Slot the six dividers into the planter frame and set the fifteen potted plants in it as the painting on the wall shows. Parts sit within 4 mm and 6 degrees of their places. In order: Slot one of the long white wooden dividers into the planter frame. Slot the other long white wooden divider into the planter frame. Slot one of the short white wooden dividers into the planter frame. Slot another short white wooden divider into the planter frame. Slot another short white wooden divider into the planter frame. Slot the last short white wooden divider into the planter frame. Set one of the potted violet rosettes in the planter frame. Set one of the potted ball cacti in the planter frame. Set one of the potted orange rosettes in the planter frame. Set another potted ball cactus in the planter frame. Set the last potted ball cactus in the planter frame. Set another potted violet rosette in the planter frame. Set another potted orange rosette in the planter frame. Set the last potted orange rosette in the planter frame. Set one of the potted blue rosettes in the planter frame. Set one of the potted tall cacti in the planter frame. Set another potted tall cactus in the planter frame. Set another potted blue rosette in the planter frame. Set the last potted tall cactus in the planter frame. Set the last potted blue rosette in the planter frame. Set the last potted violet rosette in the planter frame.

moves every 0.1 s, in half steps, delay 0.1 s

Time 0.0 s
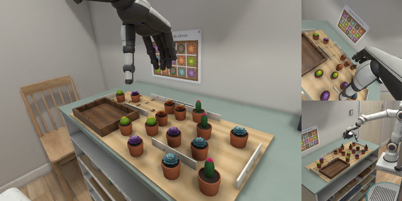C523 R493531373500600500553500585136t521485675i530648677m506649678r482650673l460647646e433440254

hold
B500504497
B501515488
R498498501 B502530477
B504543467
B505553460
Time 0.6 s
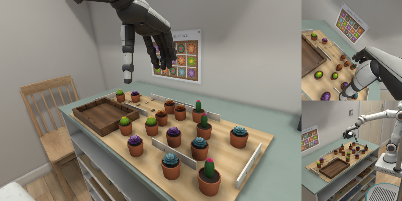C523 R492531375500600500557500582136t521485675i530648677m506649678r482650673l460647646e428440257

B506558456
B506558455
B505555457
B504549462
R501500497 B503538470
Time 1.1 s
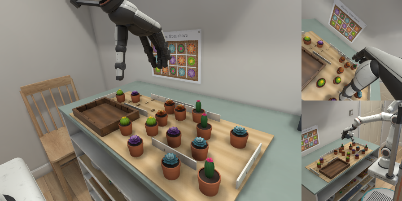C523 R487531383500600500569500572136t521485675i530648677m506649678r482650673l460647646e406440277

B502524481
hold
hold
hold
hold
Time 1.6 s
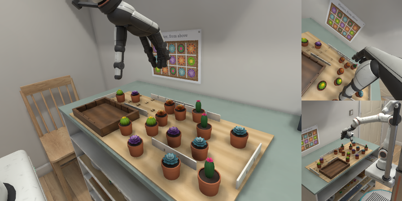C523 R487531385500600500573500569136t521484675i530648677m506649678r482650673l460647646e399440285

hold
hold
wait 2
Rr500498500
Ri502500500m501500500r500472500l501489505
Ri503500500m502500500r501427480l505450508
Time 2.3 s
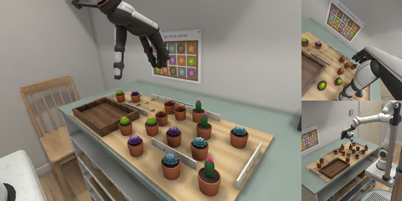C523 R487531385500600500573500569136t521485675i530648677m506649678r482649673l460647646e399440285

Ri503500500m503500500r503415438l510415480
Rr503448427l509427438
Rr502485454l505468436
Rl500497467
Rr501500497l500502490
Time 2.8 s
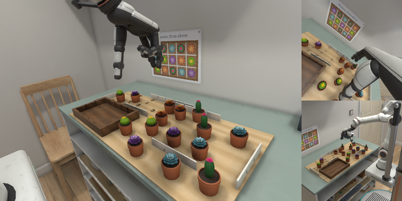C523 R487531385500600500573500569136t521484675i533648677m509649678r485557600l470553595e399440285

R496500501t500502501i500494501m500497500r500501495l500501496
R483504512499500503500t500508501i500489501m500492500r500501495l500501497
R466508524t500513501i500487500m500488500
R447514537498498505500t500513501i500489500m500488500
R431516545496498506500i500489500m500488500
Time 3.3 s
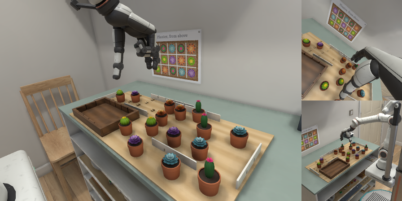C523 R483532388499600499573501569126t521491676i533636678m509641678r486557594l469555585e400440285

R420518550496500506500i500488500m500488500
R416516550498500505500i500489500m500488500
R413516549497500503500t500502498i500488500m500488500
R414514546t500508499i500488500m500488500
R411514543t500511500i500488500m500488500
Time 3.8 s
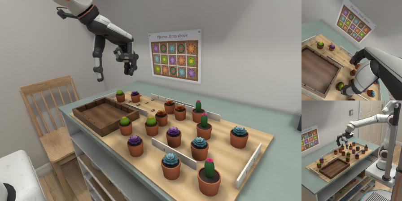C523 R462537401496600495572507569097t522501677i533617678m509621678r486557594l469555585e403440287

R412512538500500500500t500512500i500488500m500488500
R412508538501500497500t500512500i500488500m500488500
R411506537503500497500t500512500i500488500m500488500
R420504531506500498500t500512500i500488500m500488500
R432502525506500498500t500511500i500488500m500488500
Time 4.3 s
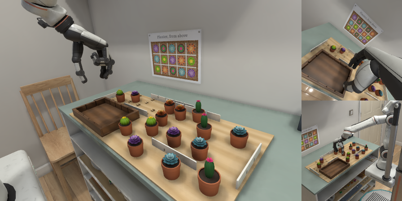C523 R438540412499600495573504568058t522520677i533597678m509601678r486557594l469555585e406440292

R449502517506500500500t500511500i500494500m500488500
R463500510504500501500t500511500i500494500m500495500
R482500502t500512500m500495500
Rt499512500
Rm500499500
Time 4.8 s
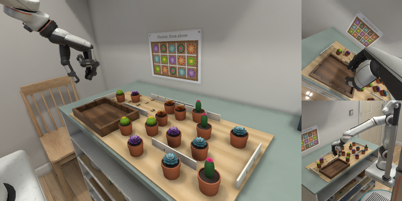C523 R425541417501600499573500568026t522538677i533584678m509586678r486557594l469555585e406440294

Rt500506498i500497498m500496498r500500499l501500499
Rt500502500i501500500m500499500r500500499l501500500
Rt500502500i501500500m500499500
R503498497t501509498i499497499m500497499r500500497l500500498
R503496497t500501500i500501500m500501500r500500501l500500501
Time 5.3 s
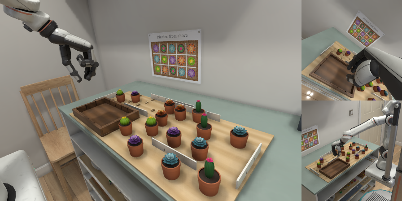C523 R425541417500600499573501568014t521547676i534583678m509583678r486557593l470555584e406440294

Rt500499501r500500501l500500501
R501498497
hold
hold
R501502497
R501512497e499512498
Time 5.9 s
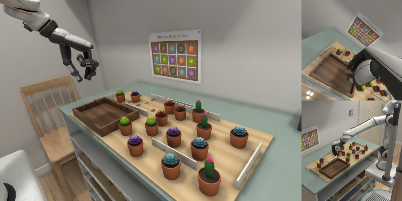C523 R425540417500600499573501568013t521549677i534583678m509583678r486557594l470555585e406440294

R501526497e499528498
R501538497e499540498
R501546497e500542500
R501550497e501542502
R502546499e501542502
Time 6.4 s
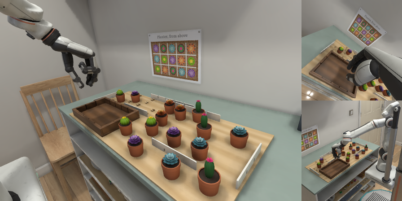C523 R425549417500600499573501568013t522549677i534583678m509583678r486557594l470555585e406447294

R502538499e499542498
R501540497e499542498
R499542498e499542498
R499542498e500542500
R501538497e499542498
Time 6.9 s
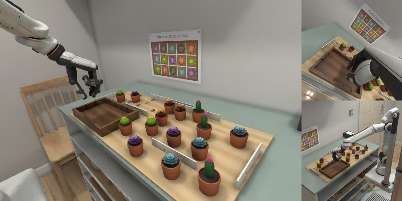C523 R425561417500600499573501568013t522549677i534583678m509583678r486557594l470555585e406459295

R501538497e499542498
R502538499e499542498
R502538499e499542498
R501528497e500542494
R499514498e500526494
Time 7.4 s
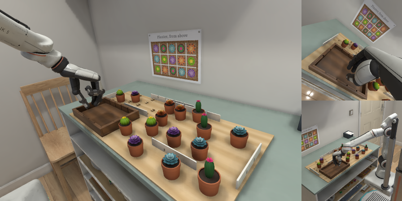C523 R425572417500600499573501568013t522549677i534583678m509583678r486557594l470555585e406470295

hold
hold
hold
hold
R502502499
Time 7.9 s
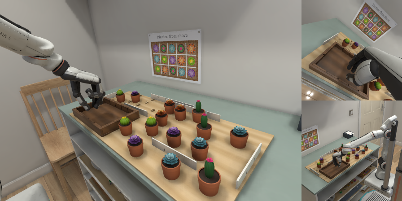C523 R425574417500600499573501568013t522549677i534583678m509583678r486557594l470555585e406473294

R504520501
R508540504
R506548504502498499500
R503544501
R493524492
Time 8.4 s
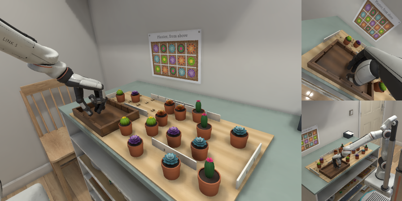C523 R426582418500600499573500569013t522549677i534583678m509583678r486557594l470555585e406473298

R487508486
R483498482
R485500482
R489500485t499495501
R490500489t499492502
